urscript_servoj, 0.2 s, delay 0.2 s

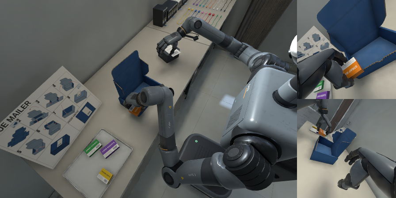R joints 19 60 1 109 98 -65 -30, 582 -260 956, 20 31 -93, 53 76 37, 62, tips 17 8 124, 27 86 125, 6 87 125, -16 86 121. L joints 26 23 -23 125 14 -106 37, 540 136 914, -1 1 -100, -100 3 1, 47, tips 17 -15 124, 26 -78 125, 6 -78 125, -15 -78 121. Torso joints 561. Base. Camera 270 418 1565, 31 -45 -84, -85 -52 -4
servoj([0.3280, 1.0472, 0.0123, 1.9070, 1.7032, -1.1424, -0.5277]) # right
rq_move(89) # right
set_thumb([0.017, 0.008, 0.124]) # right
set_index([0.027, 0.086, 0.125]) # right
set_middle([0.006, 0.087, 0.125]) # right
set_ring([-0.016, 0.086, 0.121]) # right
servoj([0.4622, 0.3960, -0.4041, 2.1770, 0.2499, -1.8458, 0.6521]) # left
rq_move(130) # left
set_thumb([0.017, -0.015, 0.124]) # left
set_index([0.026, -0.078, 0.125]) # left
set_middle([0.006, -0.078, 0.125]) # left
set_ring([-0.015, -0.078, 0.121]) # left
set_torso([0.561])
set_base([0.000, 0.000, 0.0000])

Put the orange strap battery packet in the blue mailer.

servoj([0.3255, 1.0472, 0.0142, 1.9067, 1.7046, -1.1426, -0.5301]) # right
set_thumb([0.017, 0.007, 0.124]) # right
set_index([0.027, 0.086, 0.124]) # right
set_middle([0.006, 0.086, 0.125]) # right
servoj([0.6054, 0.2386, -0.6227, 2.0500, 0.1608, -1.8615, 0.7797]) # left
rq_move(170) # left
set_thumb([0.018, -0.031, 0.121]) # left
set_index([0.025, -0.070, 0.124]) # left
set_middle([0.006, -0.072, 0.124]) # left
set_ring([-0.015, -0.076, 0.121]) # left
set_base([0.000, 0.000, -0.0001])
